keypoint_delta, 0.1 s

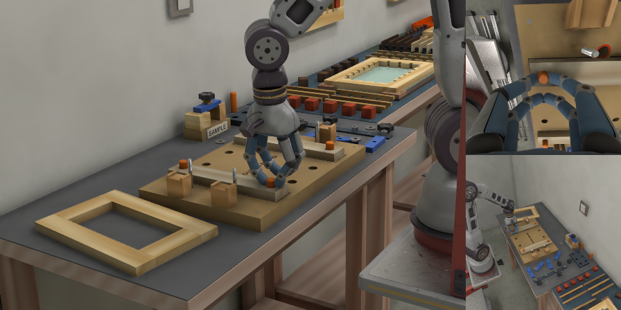R 59 496 1259, 5 100 9, -83 -1 56, 14, tips 18 -15 146, 18 15 147, -18 7 143, -18 -7 143. Base. Camera 531, -2 34 94, 100 5 0

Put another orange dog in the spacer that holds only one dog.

R499500500506500498498500503t500500499i500501500m500500499r500500499 B500500500
